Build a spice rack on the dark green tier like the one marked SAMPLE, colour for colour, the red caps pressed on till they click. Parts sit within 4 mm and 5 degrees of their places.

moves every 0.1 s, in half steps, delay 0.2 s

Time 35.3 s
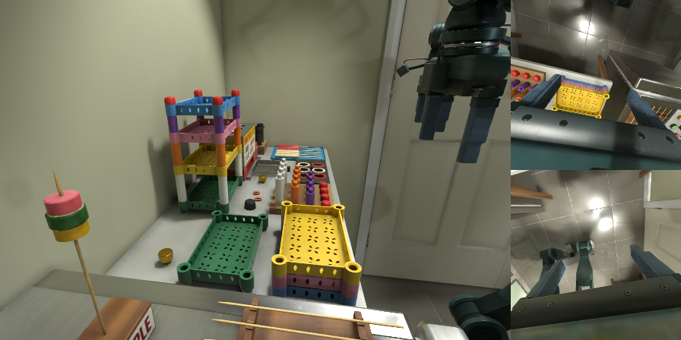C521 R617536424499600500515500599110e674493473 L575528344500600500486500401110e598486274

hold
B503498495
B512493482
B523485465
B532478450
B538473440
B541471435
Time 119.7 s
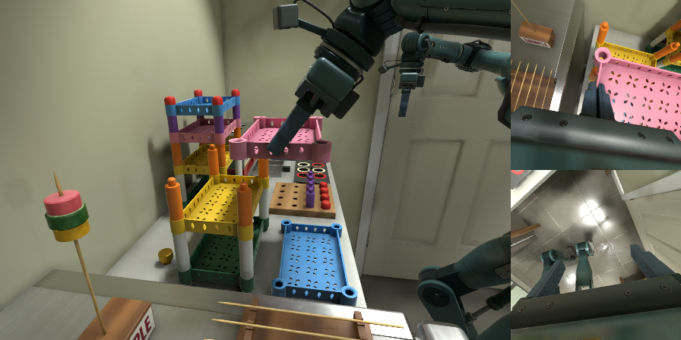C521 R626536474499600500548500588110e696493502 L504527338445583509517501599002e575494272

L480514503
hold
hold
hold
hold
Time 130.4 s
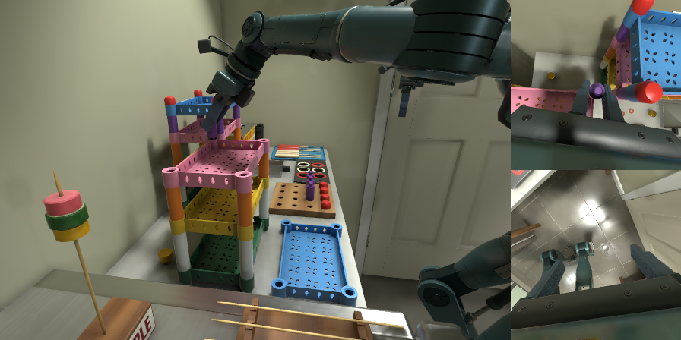C521 R626536474499600500548500588110e696493502 L476530393445582518532500595021e554491325

hold
hold
L498502499499500497510
hold
L499500502500500500500
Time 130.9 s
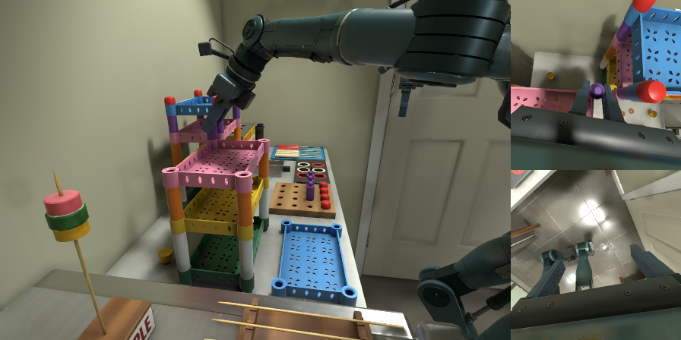C521 R626536474499600500548500588110e696493502 L476530393446582518532500595026e554491326

hold
hold
hold
L500490500
L500476500
L506464500
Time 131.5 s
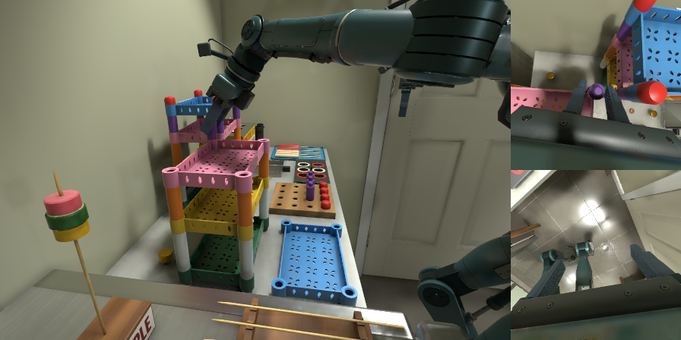C521 R626536474499600500548500588110e696493502 L476530393446582518532500595031e554491326

L516460502
L537468503
L564484507e504480467
L585502512e507482458
L600516518
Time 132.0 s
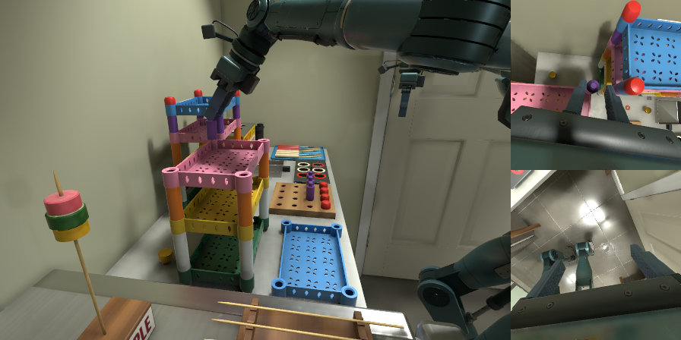C521 R626536475499600500548500588110e696493502 L482521393446582518531500595031e555486322

L604536524
L598554528
L586570532
L579580535
L573584538
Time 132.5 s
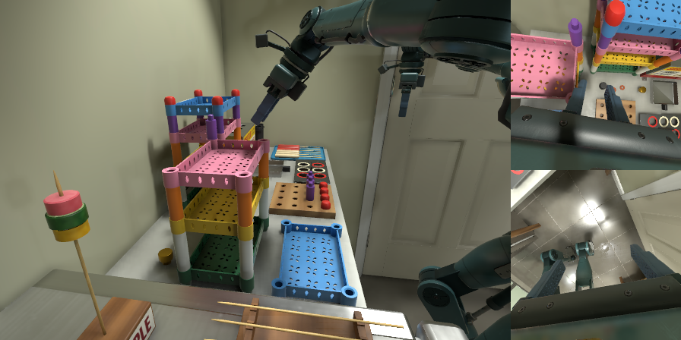C521 R626536474499600500548500588110e696493502 L508530399445582518531500595031e555487317

L572586537
L572586537
L572586537e496534550
L568580536e500530553
L563572532
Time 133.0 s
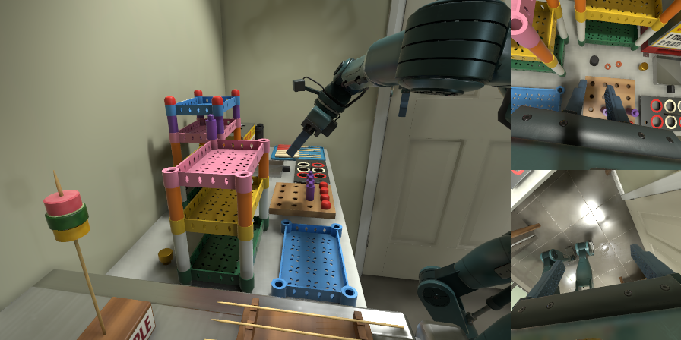C521 R626536474499600500548500588110e696493502 L529553409446582518531500595031e553496327

L550560525
L536542518
L520524510
hold
L502502501
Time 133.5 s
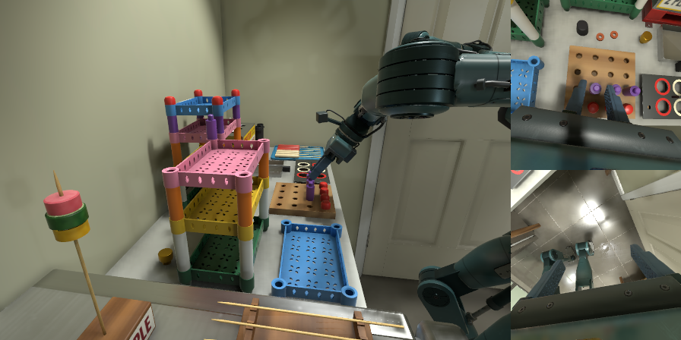C521 R626536474499600500548500588110e696493502 L542569416446582518531500595031e554503337

L500500500
hold
L495504502
L486510503
L483518505
L485528505
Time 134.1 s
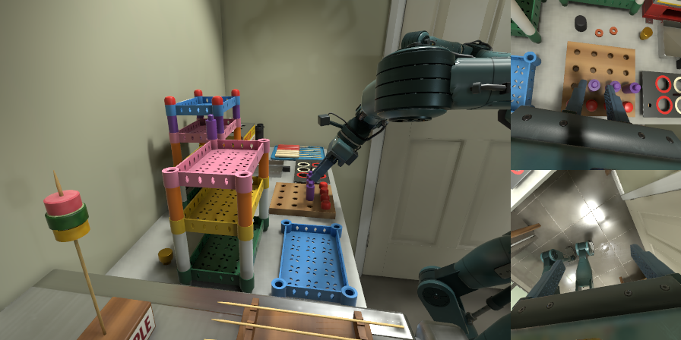C521 R626536474499600500548500588110e696493502 L542570417446582518532500595031e554504337

L490536505
L495540502
L498538499
L500528500
L502516501500500500469
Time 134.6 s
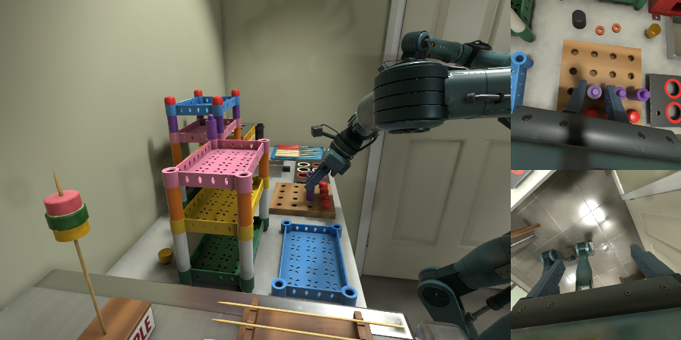C521 R626536474499600500548500588110e696493502 L539579418446582518532500595031e555510339

hold
hold
hold
hold
hold
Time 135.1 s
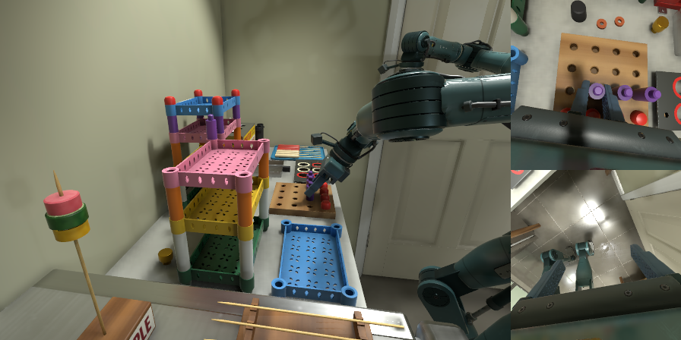C521 R626536474499600500548500588110e696493502 L539582418446582518532500595021e555511339

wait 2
L498492499
L498476499e498480499
L498454495
L493432485
L483420466
L471416447
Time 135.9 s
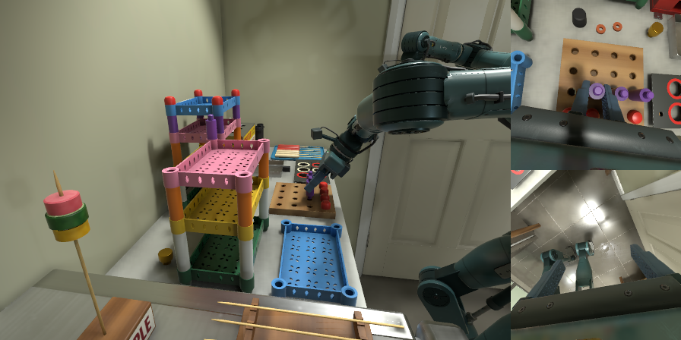C521 R626536475499600500548500588110e696493502 L539575417446582518532500595021e554505336

L465416434
L462414430e505454419
L462414430e511454419
L462414430e517458421
L462416430
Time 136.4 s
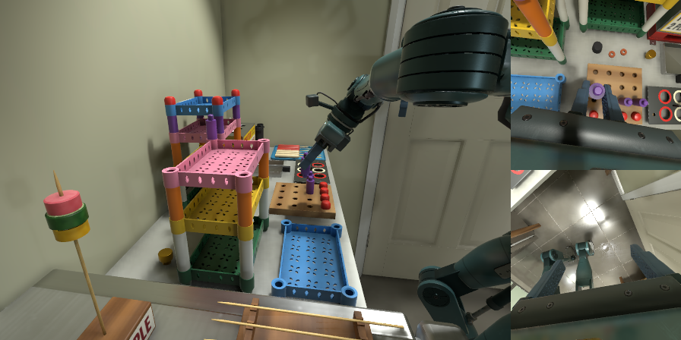C521 R626536474499600500548500588110e696493502 L530551401446582518532500595021e554493315

L460416430
L453422425
L446432422
L436446421
L428462418
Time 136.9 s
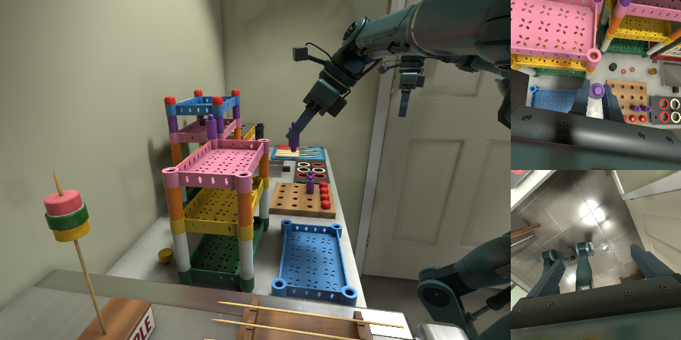C521 R626536474499600500548500588110e696493502 L519529381446582518532500595021e561487296

L420478417e520508458
L415490419e516506468
L414498421e513506475
L414500421
L415500424
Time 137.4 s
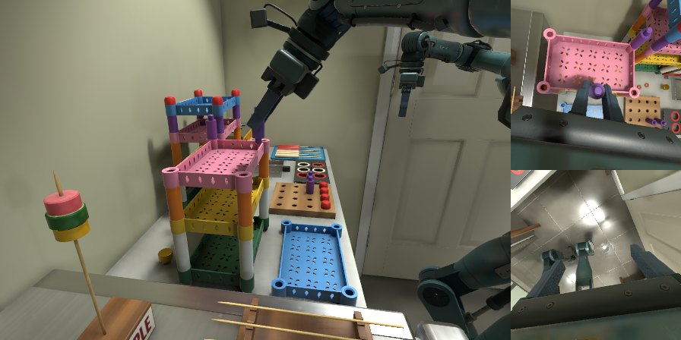C521 R626536474499600500548500588110e696493502 L497522359446582518532500595021e566489285

L424500429
L438500443
L457500461
L476500478
hold
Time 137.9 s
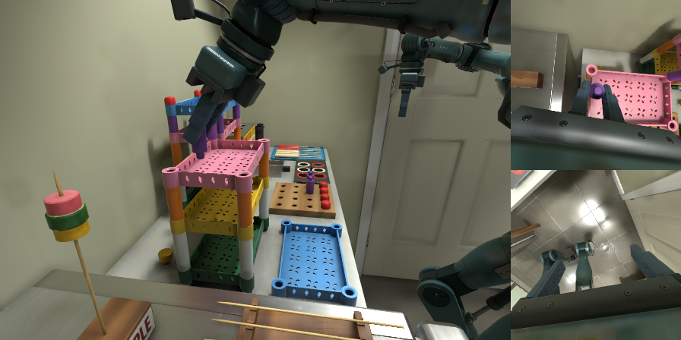C521 R626536474499600500548500588110e696493502 L478522340446582518532500595021e565491286

hold
hold
L486500508
L474502518
L467508526
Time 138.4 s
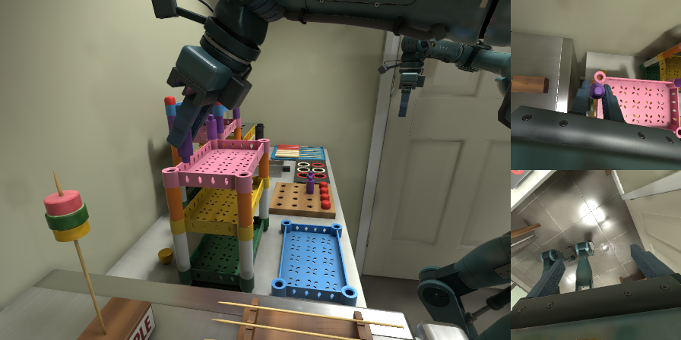C521 R626536474499600500548500588110e696493502 L475522339446582518531500595021e564491287

L468512524
L477514517
L486516508
L495520502
L497522501
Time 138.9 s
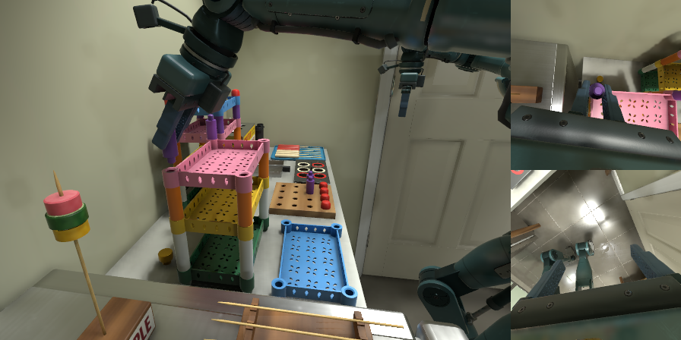C521 R626536474499600500548500588110e696493502 L468524344446582518532500595021e560491295

L500522500
L500520500
L500512500
hold
hold
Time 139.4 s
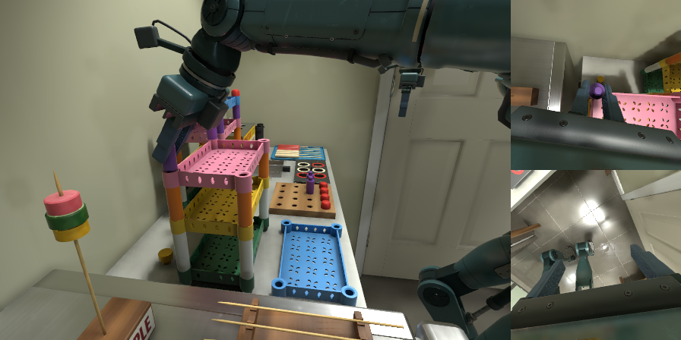C521 R626536474499600500548500588110e696493502 L467530344446582518532500595021e560493295

L500502500500500500510
hold
L500498500
L502494501
L508482496
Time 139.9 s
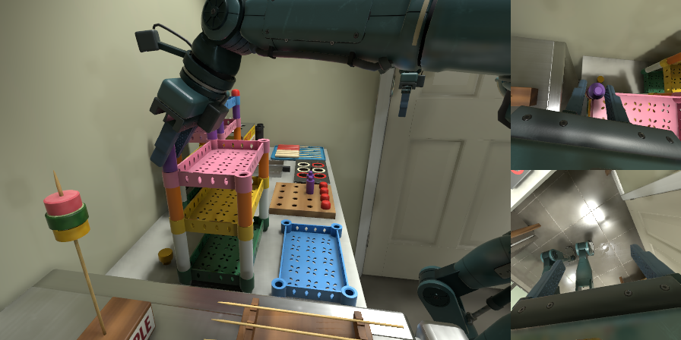C521 R626536474499600500548500588110e696493502 L467530344446582518531500595031e560493295

L519470494
L537460497
L554462503
L575484515e524492458
L594510528e527498455
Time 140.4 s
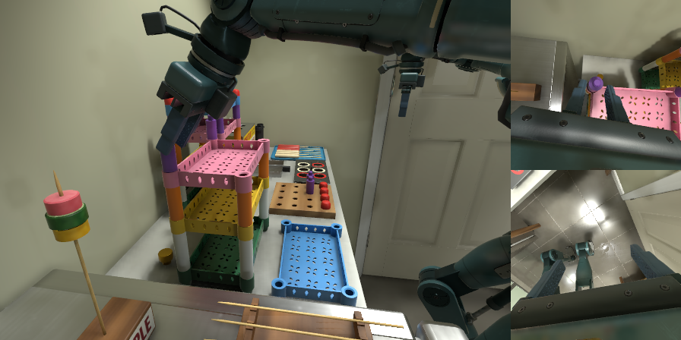C521 R626536474499600500548500588110e696493502 L473523344446582518531500595031e563491289

L606526535
L611532541
L606538552
L600544565
L586550579
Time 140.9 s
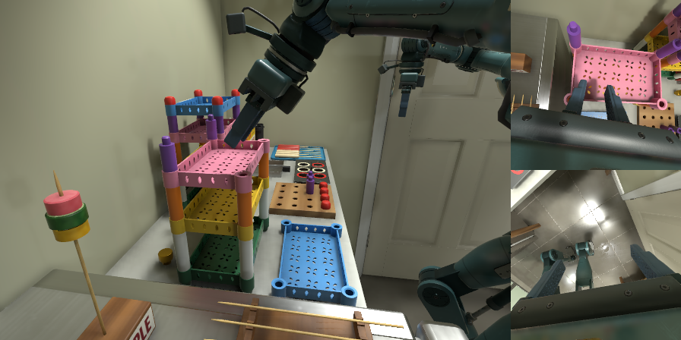C521 R626536474499600500548500588110e696493502 L500527353445582518531500595031e569492279

L572554588e468492552
L561556595
L552556600
L548558601
L546558600
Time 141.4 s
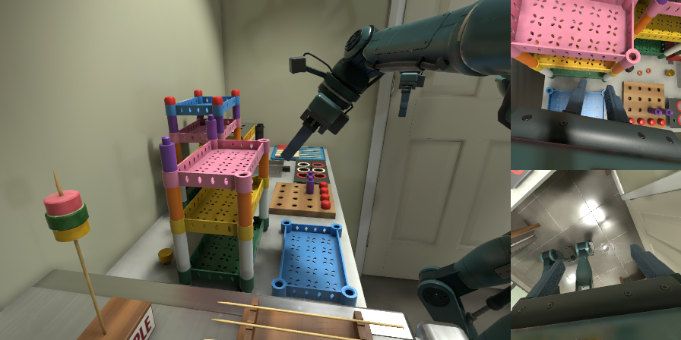C521 R626536474499600500548500588110e696493502 L521541376445582517531501595031e560492294

L546556600e471516607
L548556601e480514612
L548556601
L546556600
L544552595
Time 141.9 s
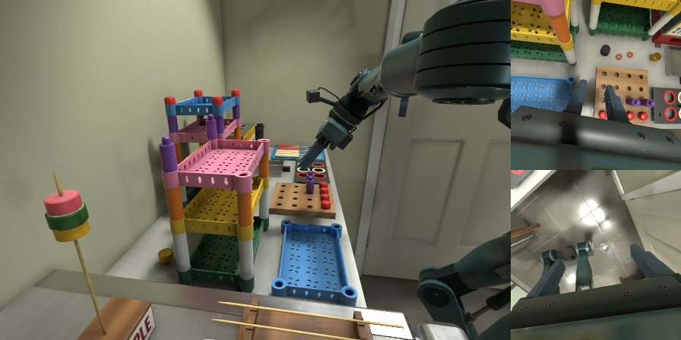C521 R626536474499600500548500588110e696493502 L534557403445582517531501595031e553497324

L539548585
L530536564
L519522541
L509510521
hold
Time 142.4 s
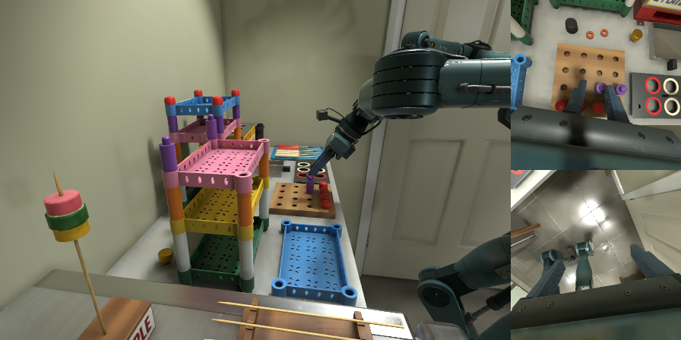C521 R626536475499600500548500588110e696493502 L544569425445582517531501595031e556505346

hold
hold
hold
hold
hold
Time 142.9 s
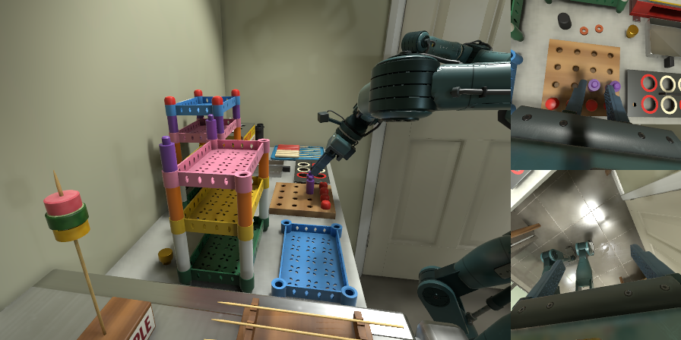C521 R626536474499600500548500588110e696493502 L544570427445582518531500595031e556506347

L498500499
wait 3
L490506503
L483514505e501502503
L483524505e501506503
L488532504e502516505
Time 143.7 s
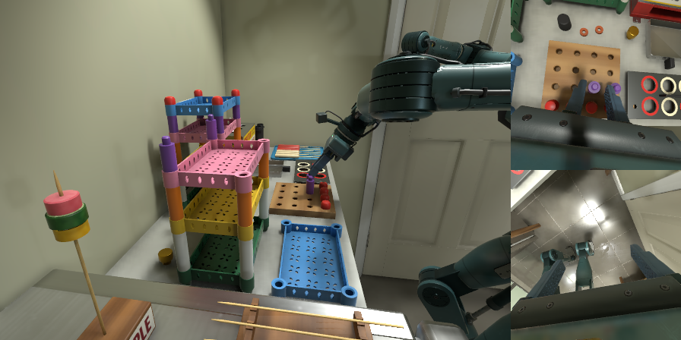C521 R626536474499600500548500588110e696492502 L542571427446582518531500595031e556506347

L495540502e504522508
L497540501
L500534500
L500522500500500500469
L502510501
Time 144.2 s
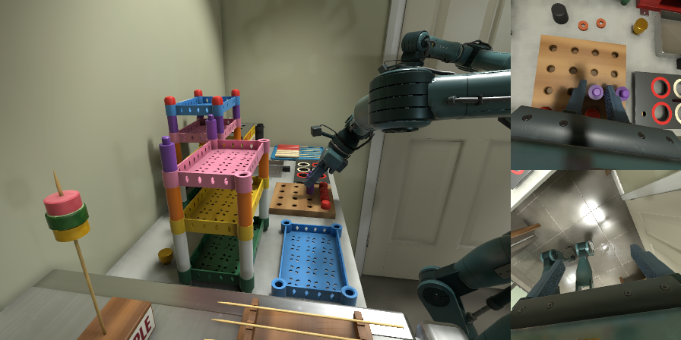C521 R626536474499600500548500588110e696493502 L541581428445582518531501595031e557511349

hold
hold
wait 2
L500496500
L500482500
L499466497
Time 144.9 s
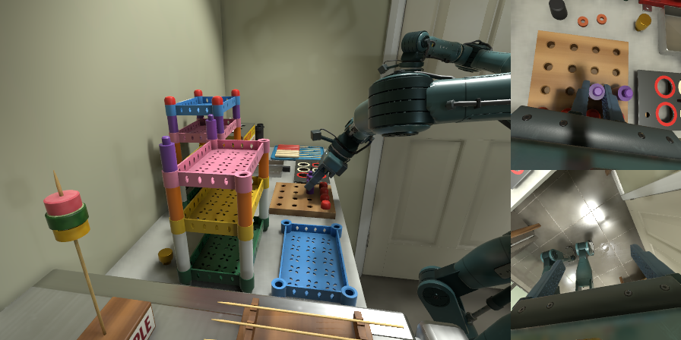C521 R626536474499600500548500588110e696493502 L541582428446582518531501595021e557511349

L495450485
L488440470
L477440442
L467446417e485458409
L461448403
